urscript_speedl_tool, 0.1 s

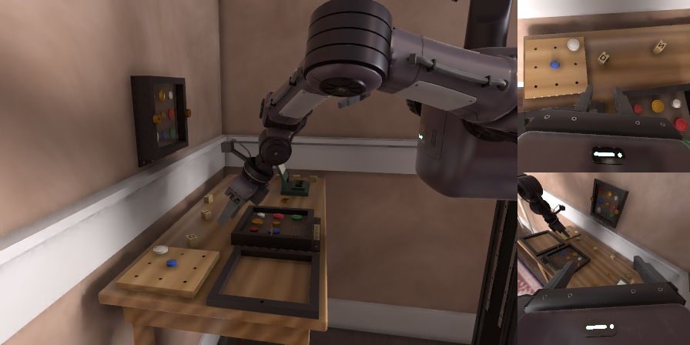R 235 33 1128, -87 36 -34, -45 -31 84, 110. L -73 293 742, -51 84 20, 37 0 93, 39. Base. Camera 383, 0 25 97, 100 0 0

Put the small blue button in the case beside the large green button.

speedl(in_tool([0.000, 0.000, 0.000, 0.00, 0.00, 0.00]), a=5) # right
rq_move(0) # right
speedl(in_tool([0.095, -0.209, 0.058, 0.05, 0.02, -0.16]), a=5) # left
rq_move(164) # left
set_base([0.000, 0.000, 0.00])
